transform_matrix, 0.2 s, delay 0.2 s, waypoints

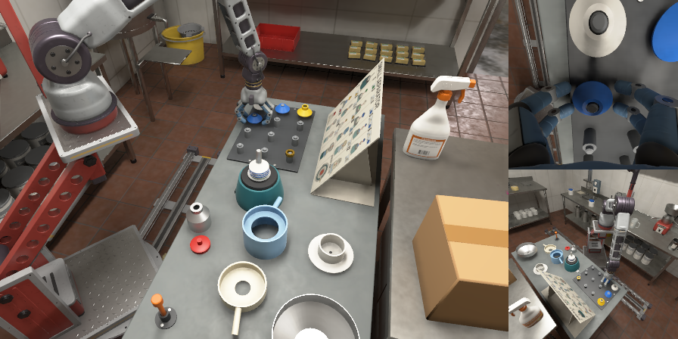R 737 -39 798, 0 0 -100, 71 -71 0, 59, tips 19 -38 138, 18 37 138, -18 38 138, -18 -38 138. Base. Camera 153 -955 1625, 37 60 -71, 83 -55 -3
matrix: 0.709 0.705 0.004 0.737 0.705 -0.709 -0.003 -0.039 0.000 0.005 -1.000 0.798; gripper: 0.059; thumb: 0.019 -0.038 0.138; index: 0.018 0.037 0.138; middle: -0.018 0.038 0.138; ring: -0.018 -0.038 0.138
base: 0.000 0.000 0.000

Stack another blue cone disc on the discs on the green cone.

matrix: 0.698 0.716 0.007 0.737 0.716 -0.698 -0.003 -0.039 0.002 0.007 -1.000 0.799; gripper: 0.051; thumb: 0.019 -0.033 0.131; index: 0.018 0.032 0.131; middle: -0.018 0.033 0.131; ring: -0.018 -0.033 0.131
